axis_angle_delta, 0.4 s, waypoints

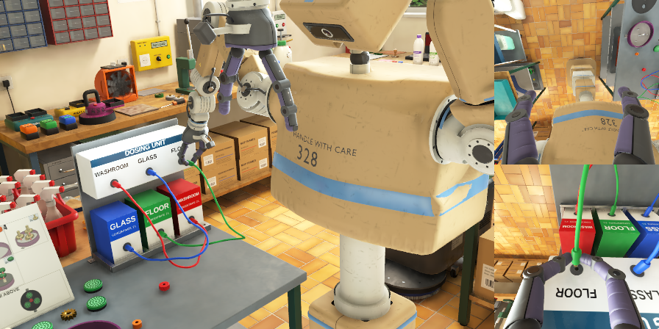R -50 -742 1086, 0 -43 -90, 100 0 0, 9, tips 0 -14 146, 0 12 146. L 340 65 1463, 0 0 -100, 0 -100 0, 126, tips 0 75 146, 0 -74 147. Base. Camera 820 631 1660, -59 -73 -35, -76 65 -7

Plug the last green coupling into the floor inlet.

right position: 0.2 -1.6 -0.1; rotation: 0.46 -0.35 0.81 1.0; gripper: 0.0; thumb: 0.0 1.6 -0.7; index: 0.0 -2.5 -1.3
left position: 0.0 0.0 0.0; rotation: -0.97 -0.26 -0.06 0.1
base: 0.0 0.0 0.0
